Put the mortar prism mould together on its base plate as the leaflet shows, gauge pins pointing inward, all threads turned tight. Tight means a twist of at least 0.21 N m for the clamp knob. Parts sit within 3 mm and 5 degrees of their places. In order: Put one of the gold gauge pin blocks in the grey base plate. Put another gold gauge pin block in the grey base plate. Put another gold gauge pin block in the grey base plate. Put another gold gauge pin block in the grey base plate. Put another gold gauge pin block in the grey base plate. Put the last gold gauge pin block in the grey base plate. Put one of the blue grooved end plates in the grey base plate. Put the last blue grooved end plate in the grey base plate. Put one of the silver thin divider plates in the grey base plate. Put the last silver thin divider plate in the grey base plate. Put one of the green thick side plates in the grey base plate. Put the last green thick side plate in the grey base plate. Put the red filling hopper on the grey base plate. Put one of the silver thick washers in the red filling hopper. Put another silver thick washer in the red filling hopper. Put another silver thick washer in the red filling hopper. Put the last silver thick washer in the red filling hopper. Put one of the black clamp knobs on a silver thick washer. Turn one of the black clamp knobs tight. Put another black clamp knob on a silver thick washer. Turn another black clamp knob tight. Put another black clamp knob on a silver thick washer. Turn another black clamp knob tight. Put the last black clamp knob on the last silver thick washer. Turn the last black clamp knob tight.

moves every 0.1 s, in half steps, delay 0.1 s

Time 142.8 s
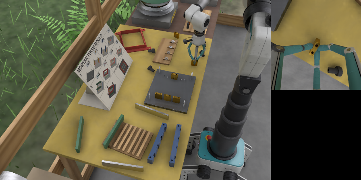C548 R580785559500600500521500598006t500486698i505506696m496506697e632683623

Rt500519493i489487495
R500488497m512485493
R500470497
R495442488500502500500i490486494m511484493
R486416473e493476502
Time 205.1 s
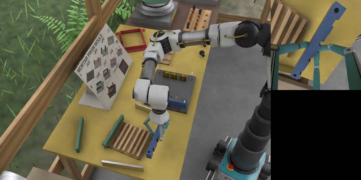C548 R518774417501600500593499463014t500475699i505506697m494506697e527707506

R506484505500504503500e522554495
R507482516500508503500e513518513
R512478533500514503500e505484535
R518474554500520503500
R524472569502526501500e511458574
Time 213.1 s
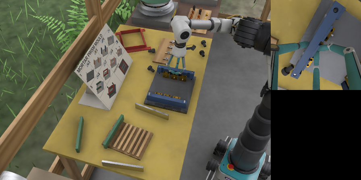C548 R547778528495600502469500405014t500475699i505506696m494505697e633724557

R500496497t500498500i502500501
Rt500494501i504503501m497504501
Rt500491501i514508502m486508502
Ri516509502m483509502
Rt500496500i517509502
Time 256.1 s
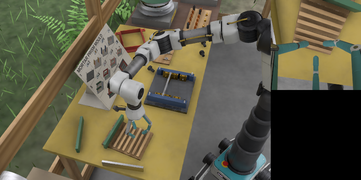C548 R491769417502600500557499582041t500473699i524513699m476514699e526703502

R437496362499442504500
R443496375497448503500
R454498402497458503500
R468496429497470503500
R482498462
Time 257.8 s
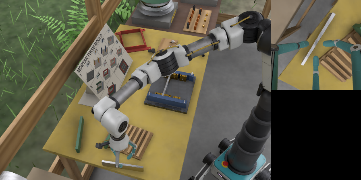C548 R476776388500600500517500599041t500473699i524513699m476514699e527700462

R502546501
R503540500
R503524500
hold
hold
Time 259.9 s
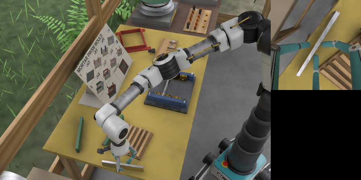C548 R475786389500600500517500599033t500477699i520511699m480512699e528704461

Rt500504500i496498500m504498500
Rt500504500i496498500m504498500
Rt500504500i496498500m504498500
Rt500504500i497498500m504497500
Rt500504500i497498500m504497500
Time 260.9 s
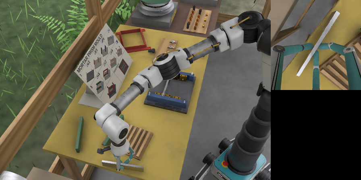C548 R475786389500600500517500599012t500484700i510506699m491506700e528704461

Ri496497500
Ri495496500
Ri499498499m501500500
Rt500511496i487491493m514492494
Rt500522492i474484485m527484487
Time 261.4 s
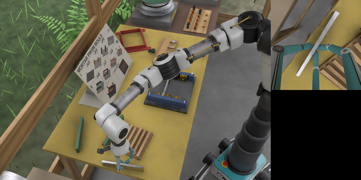C548 R475786389500600500517500599011t500484700i505505700m489506700e528704461

Rt500530487i466478478m534480480
Ri467479480m531481482
Ri467479479m531481482
hold
hold
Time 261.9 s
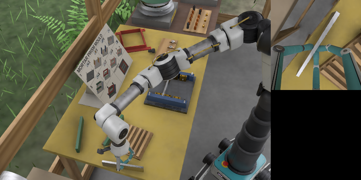C548 R475786389500600500517500599003t500487698i502504698m495504697e528704461

hold
R503488500
R503474500
R503450500
R503422500
R513398513499496502500
R526388534500488500500
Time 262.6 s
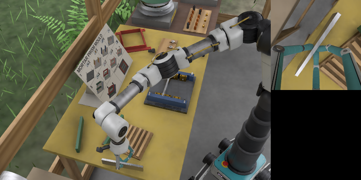C548 R475781389500600500517500599003t500487698i502504698m495504697e527702462

R545404568500478500500
R562436601500466500500
R579470625501456498500
R585486635501452498500
R590492636500450497500
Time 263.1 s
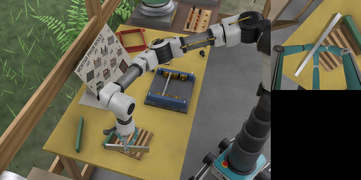C548 R483766403499600500500500600003t500487698i502504698m495504697e523699484

R590494636500450497500
R590494636500450497500
R590494636501450498500
R590494636501450498500
R590494636501450498500
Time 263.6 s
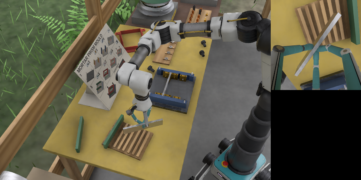C548 R501765432499600500465500594003t500487698i502504698m495504697e527697517

R588494638503452497500
R587494637503452497500
R588494635501452496500
R588494635500450497500
R588492635501450498500
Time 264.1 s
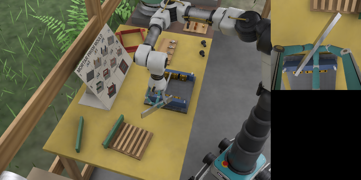C548 R518766461499600500435500576003t500487698i502504698m495504697e541684546

R588492635501450498500
R586492631501452498500
R583492626501456498500
R573494612501460498500e616396552
R563498596501466498500
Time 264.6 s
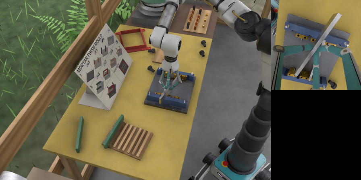C548 R535766489499600500413499548003t500487698i502504698m495504697e563659566

R547504572500474497500
R533512548498482499500
R520512527500490500500
R511508512
hold
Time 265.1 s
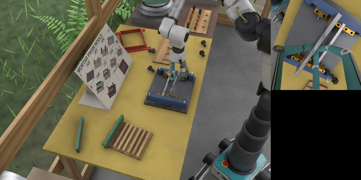C548 R545768504500600500405500532003t500487698i502504698m495504697e578647571

R504496498501500498500
R504494498
hold
hold
R503496497503496500500
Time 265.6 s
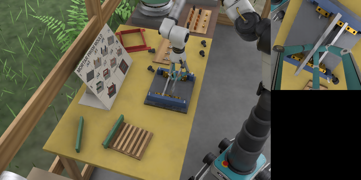C548 R545768504500600500405500531003t500487698i502504698m495504697e578647571

R501500496506492499500
R499502494508490499500
R499504494508490499500
R501504496
R503502497
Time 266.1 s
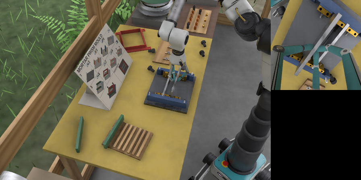C548 R544770504500600505403499526003t500487698i502504698m495504697e574649570

R505502497503498500500
R507500498
R504498498
R501498498500500500500
R497498500
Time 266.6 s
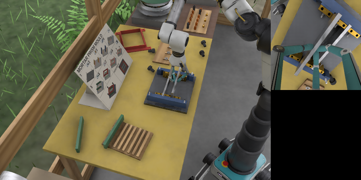C548 R545771504501600506403499525003t500487698i502504698m495504697e572650569

R497498500
R500498500
R505498497
R508498496
R509498495
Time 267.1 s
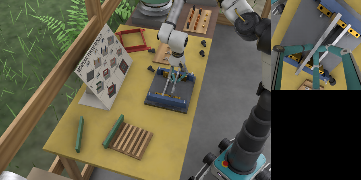C548 R544772504501600506403499525003t500487698i502504698m495504697e572651569

R505498497
R501498496
R497498495
R497500495497500500500
R499500494
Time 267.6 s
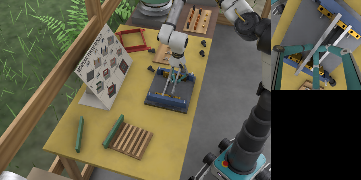C548 R544773504501600506403499525003t500487698i502504698m495504697e571651569

R505500497496502502500
R508498496496504502500
R507498498496504502500
R504496498496502502500
R502496501497496500500
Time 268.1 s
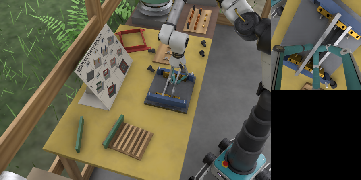C548 R545774503500600503404499527003t500487698i502504698m495504697e572651569

R499496502499494502500
R497496500499492502500
R500496500499498502500
R503496500499502502500
R507496498500506500500
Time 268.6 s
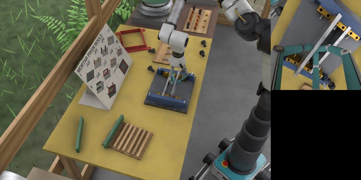C548 R544774503499600501403499524003t500487698i502504698m495503697e573650569

R508494499500508500500
R506494499500504500500
R503494500497498500500
R500496500497494500500
R499496502499492502500
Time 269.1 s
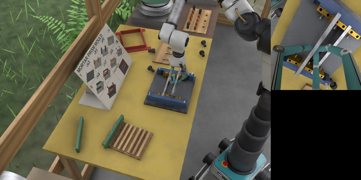C548 R544774504499600501403499526003t500487698i502504698m495504697e573650570

R500496500500496500500
R504496498500502500500
R507496498500506500500
R507496498499506502500
R506498499
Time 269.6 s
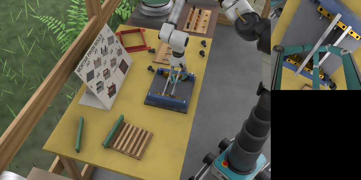C548 R544775504499600500403499525003t500487698i502504698m495504697e574649570

R503498500500500500500
R503498500500498500500
hold
hold
hold
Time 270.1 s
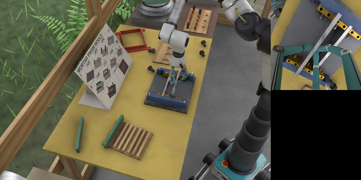C548 R545775504499600500403499525003t500487698i502504698m495504697e574649570

hold
hold
R503494497
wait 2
R503504497
R503512497502500501500
R504522498
R504524498
R503524497
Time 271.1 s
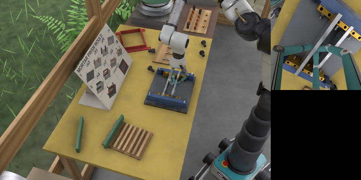C548 R545778504498600500403498525003t500487698i501504698m494504697e572650569

R503522497
R503514497
R503506500
hold
hold
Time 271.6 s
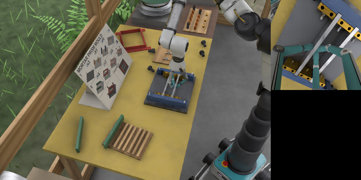C548 R544782504498600500403498525003t500487698i502504698m495504697e569653568

R504498498t500521492i475483486m524486487
Rt500507498i491494496m509495497
Rt500499500i501500500m499500500
Rt500499500i501500500m499500500
Rt500499500i501500500m499500500
Rt500498500i502500500m499500500
Rt500494500i507503500m494503500
Rt500488501i518508500m487507501
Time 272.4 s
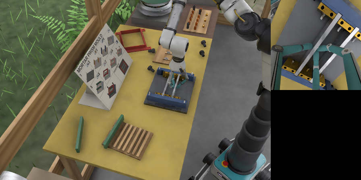C548 R545782504498600500403498525010t500483698i505506699m492505698e569653568

Rt500491501i518507500
R501498498t500497501i510504501
Rt500502500
Ri499499500
hold
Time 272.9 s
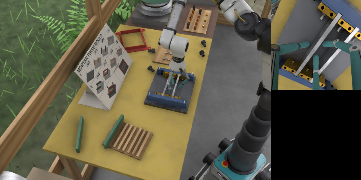C548 R545783504498600500403498525036t500475699i521513700m480512699e569653568

hold
R503476500e518492507
R500452497
R481424482
R459412461500502500500t500497500i503502500m497502500
R424430432500504500500t500495500i505503500m495503500
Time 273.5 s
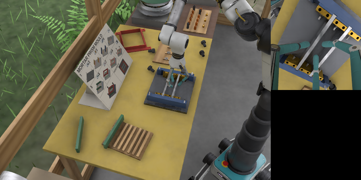C548 R543775502498600500403498525036t500475699i521512699m479512699e572651569

R396460409500506500500
R379484395498508499500
R370496390498508499500
R372498389500510500500
R373498390500510500500
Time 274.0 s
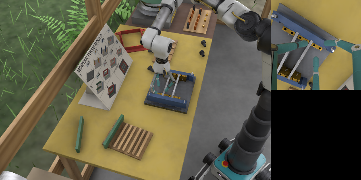C548 R520768484499600500404499530046t500471699i526515699m475515699e557665563

R374496388500508500500
R373496390500508500500e416594391
R375496391502508501500
R373496390500508503500
R376496390500508503500
